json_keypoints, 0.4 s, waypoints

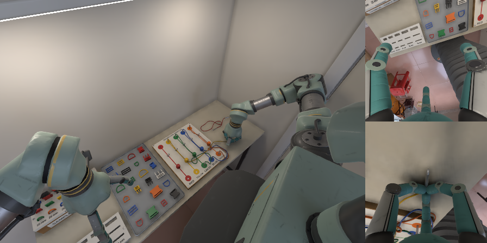R 305 -463 760, 0 0 -100, -94 35 0, 1, tips 0 -8 133, 7 5 133, -8 4 133. L 405 171 1071, 0 0 -100, 0 -100 0, 142, tips 0 82 147, 71 -41 147, -71 -41 147. Base. Camera 159 149 1537, 43 -54 -73, -78 -62 -1
{"right": {"points": [304.7, -463.4, 879.6, 314.6, -467.1, 759.6, 294.6, -459.8, 759.6], "thumb": [0.0, -8.4, 132.8], "index": [7.2, 4.7, 132.7], "middle": [-7.6, 4.5, 132.7]}, "left": {"points": [404.9, 170.5, 1190.6, 404.7, 89.6, 1070.5, 404.7, 251.7, 1070.7], "thumb": [0.0, 82.0, 146.6], "index": [71.1, -41.1, 146.5], "middle": [-71.1, -41.0, 146.5]}, "base": [0.0, 0.0, 0.000]}

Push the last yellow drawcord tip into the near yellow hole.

{"right": {"points": [304.8, -463.5, 878.8, 314.1, -466.9, 758.8, 295.3, -460.0, 758.8], "thumb": [0.0, -4.9, 132.0], "index": [3.8, 2.2, 131.5], "middle": [-3.9, 2.1, 132.4]}, "left": {"points": [405.0, 170.7, 1190.5, 404.6, 89.7, 1070.5, 404.6, 251.8, 1070.6]}}
